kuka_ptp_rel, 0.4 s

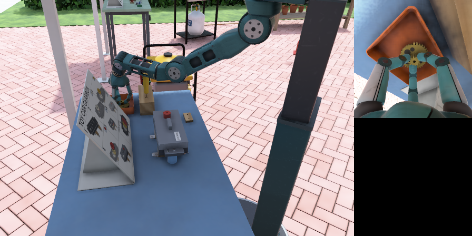R joints -6 48 48 -23 -63 -142, 679 27 43, 0 0 -100, -89 46 0, 17, tips 0 -15 152, 17 10 153, -14 8 153. Torso joints 672. Base. Camera -162 962 727, 41 -74 -54, -87 -50 1

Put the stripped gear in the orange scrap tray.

PTP_REL {A1 -0.01, A2 0.18, A3 -2.33, A4 -0.46, A5 1.97, A6 0.98}
GRIP(2.3)
